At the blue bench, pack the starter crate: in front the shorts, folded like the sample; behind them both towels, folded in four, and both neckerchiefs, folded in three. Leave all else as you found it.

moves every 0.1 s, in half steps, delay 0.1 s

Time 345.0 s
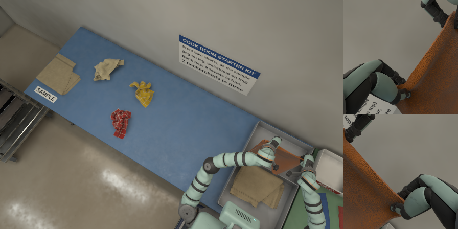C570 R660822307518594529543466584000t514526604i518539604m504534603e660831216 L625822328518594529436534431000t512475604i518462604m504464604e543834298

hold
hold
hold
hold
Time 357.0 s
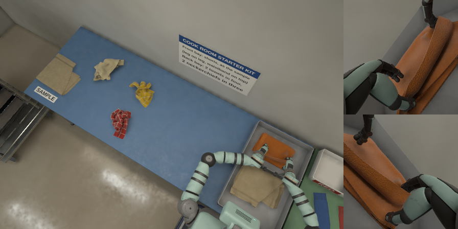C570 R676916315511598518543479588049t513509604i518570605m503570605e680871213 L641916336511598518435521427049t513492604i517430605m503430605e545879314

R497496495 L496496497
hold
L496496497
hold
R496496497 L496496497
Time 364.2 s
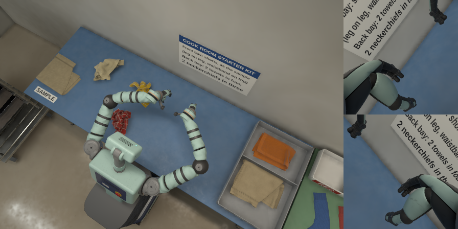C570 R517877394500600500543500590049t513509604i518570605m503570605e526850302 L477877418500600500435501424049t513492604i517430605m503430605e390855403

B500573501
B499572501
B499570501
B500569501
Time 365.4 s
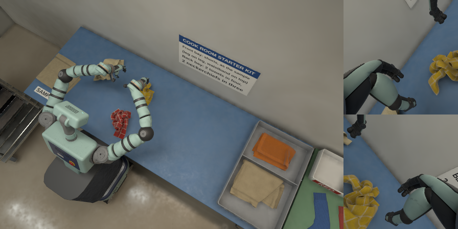C570 R440877441500600500542500591049t513509604i518570605m503570605e450850349 L399877464500600500435500424049t513492604i517430605m503430605e313855448

B500549500
B500545500
B499541501
B499538501
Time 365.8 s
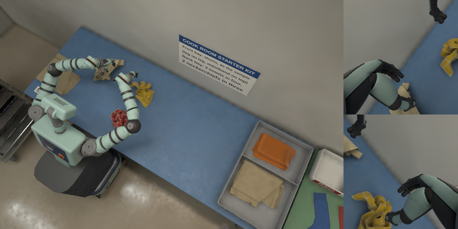C570 R421877452500600500542500591049t513509604i518570605m503570605e431850360 L380877476500600500436500424049t513492604i517430605m503430605e294855459

B500535500
B500532500
B500528500
B500525500
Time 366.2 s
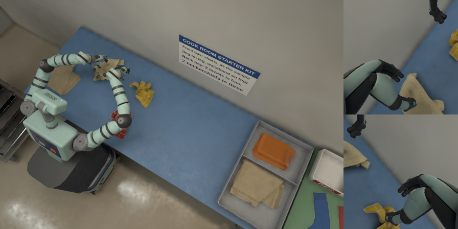C570 R406877461500600500542500591049t513509604i518570605m503570605e414850370 L365877484500600500436500423049t513492604i517430605m503430605e277855469

B500521501
B500517501
B500512500
B500509500
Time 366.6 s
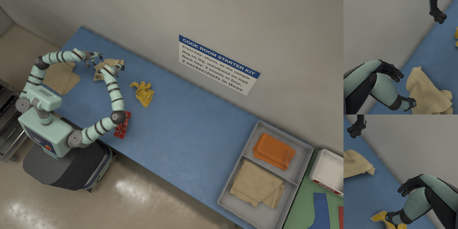C570 R398877466500600500542500591049t513509604i518570605m503570605e409850373 L358877489500600500436500423049t513492604i517430605m503430605e271855472

B500505500
hold
hold
R494500499500506500500t500502500i500498500m500498500 L490496500500502500500
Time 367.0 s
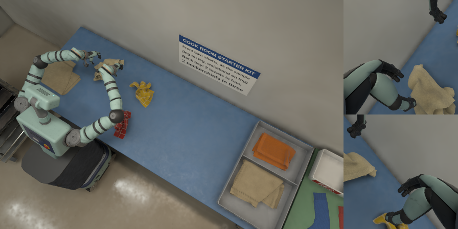C570 R396877467500600500542500591049t513509604i518570605m503570605e407850374 L356877490500600500436500423049t513492604i517430605m503430605e269855473

R485502504500514502500t500505500i500495500m500495500 L475494506500506500500
R476504510498520502500m500495500 L459492514500508500500
R472506512496526501500t500503500i500498500m500499500 L451490517500510500500
R472510512497528504500t501514498i500491499m500495499 L451490517500510500500
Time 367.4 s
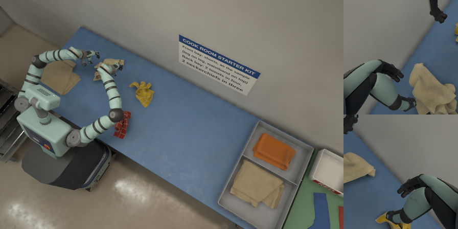C570 R394878468499600500550501587042t513512604i518566605m503566606e405849377 L352876491499600500433500426049t513492604i517430605m503430605e264856475

R472512512497528504500t500502500i500499500m500498500 L453492515500510500500
R474514510498530502500t501512498i500491499m500494499 L455492515500512500500
R474514510498530502500t499495501i500503501m500501500 L457494516500512500500
R474514510495528503500m500501500 L459494516500510500500
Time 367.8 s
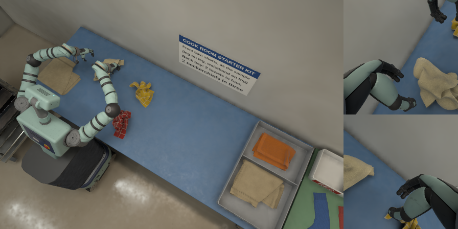C570 R389882471496600498568504573030t513519604i518561605m503563605e400846384 L341875495500600501427500432049t513492604i517430605m503430605e254858478

R474514510495528503500 L461494516498510500500
R474516508498528502500i500502500 L465494515498512500500
R474518508498528502500 L467494515500512500500
R476518508497528504500 L469496515500512500500
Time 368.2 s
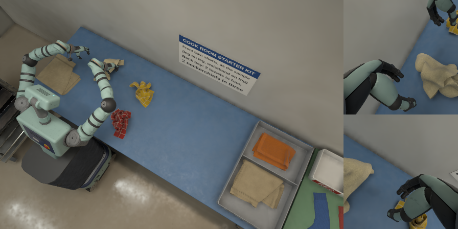C570 R382886473493600496584508554036t512515605i518564606m503564605e392843392 L332875500500600500421500439049t513492604i517430605m503430605e244860480

R476518508497528504500 L473498518500512500500
R476520508499528504500 L475496516500516500500
R476520508499528506500 L475496516500522500500
R478522509499528506500 L477498517500524500500
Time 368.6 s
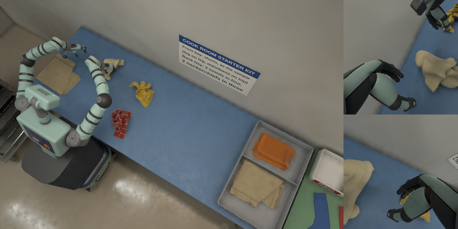C570 R378891476490599496592511537037t512515605i518564606m503564605e387843397 L327875503500600500415500447049t513492604i517430605m503430605e241862480

R479524507499528506500 L479500515500524500500
R479526507499528506500 L480500513502524500500
R479528507501528508500 L480500513502524500500
R479528507501528508500 L482502513500524502500
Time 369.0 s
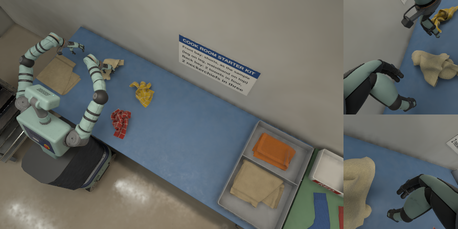C570 R372897478483599499598517513037t512515605i518564606m503564605e379844404 L321875508501600501406501466049t513492604i517430605m503430605e237866481

R479528507499528506500 L484502512500524502500
R479530505499528506500 L484502512500524500500
R479530505499528506500 L484502510500522500500
R485524504499522504500 L489500506500518500500
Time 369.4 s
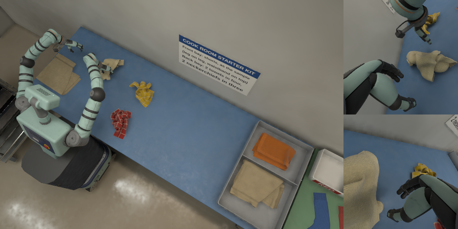C570 R368904480479598502598521494037t512515605i518564606m503564605e374847408 L318876511500600500402500482049t513492604i517430605m503430605e237868481

R490516502501516504500 L493502503500514500500
R494508499 L498500500
hold
hold
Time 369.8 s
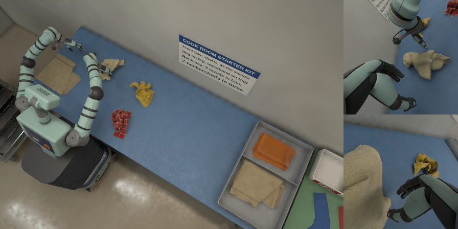C570 R365908482476597505595524482037t512515605i518564606m503564605e371849411 L316877512500600500400500492049t513492604i517430605m503430605e237869482

hold
hold
L501496496
R503496494 L503496496
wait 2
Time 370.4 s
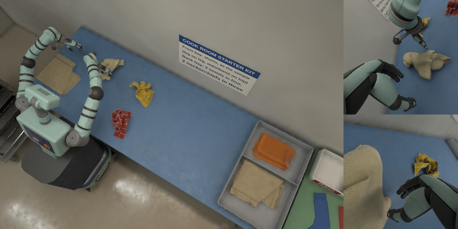C570 R365908481476597505595524482037t512515605i518564606m503564605e372849411 L316877512500600500400500492049t513492604i517430605m503430605e238869482

L501496496
R501498496
R503498496
R513498496501504506500
R523498497504506513500
R531502499507510517500
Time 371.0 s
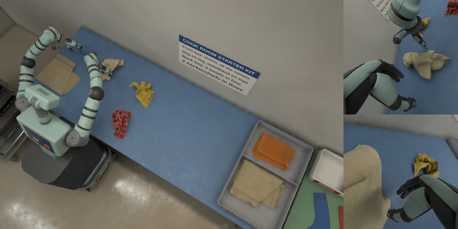C570 R366908481475597505595526481037t512515605i518564606m503564605e373850411 L316877512500600500400500492049t513492604i517430605m503430605e238869482

R536504500508512524500
R534508501508512526500
R530510505508514526500
R523510506508514526500
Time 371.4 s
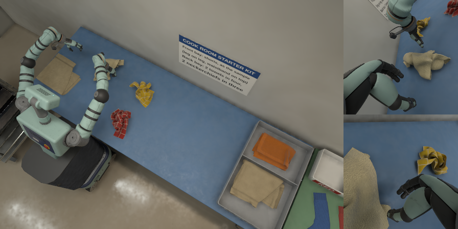C570 R373910482460591513587542475037t512515605i518564606m503564605e380853408 L317877512500600500400500492049t513492604i517430605m503430605e238869482

R517512505508512526500
R514514504508512524500
R509518505509512522500
R500522510507510519500
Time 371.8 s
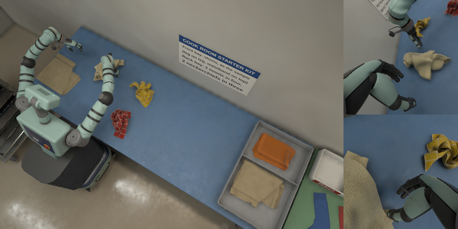C570 R377913485445580523575559470037t512515605i518564606m503564605e386858406 L317877512500600500400500492049t513492604i517430605m503430605e238869482

R494524515507508517500
R485516518506504511500
R477506517503502507500
R471500516502502502500
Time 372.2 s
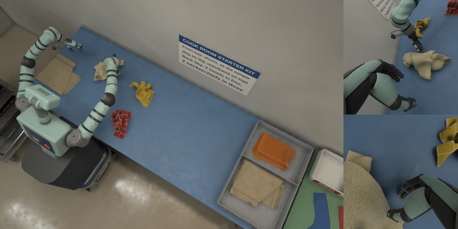C570 R375918489437572530565570469037t512515605i518564606m503564605e386864407 L317877512500600500400500492049t513492604i517430605m503430605e238869482

R467498515
R470496511
R475496506
R482490497
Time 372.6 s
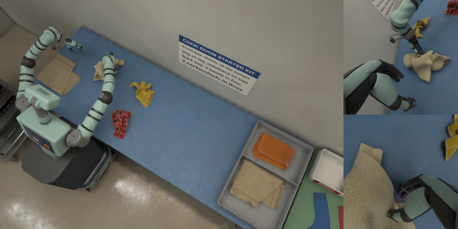C570 R369918493437571531564570469037t512515605i518564606m503564605e381865411 L316877512500600500400500492049t513492604i517430605m503430605e238869482

R486484488
R484480483
R485482481
R485488479
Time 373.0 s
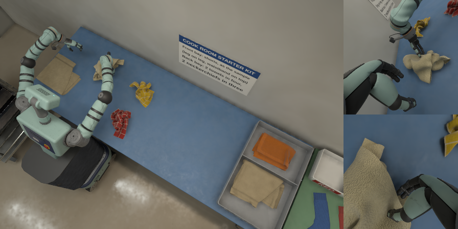C570 R365916492437571531564570469037t512515605i518564606m503564605e382863410 L317877512500600500400500492049t513492604i517430605m503430605e238869482

R485494477
R485496477
R485498477
R489498478e505492493
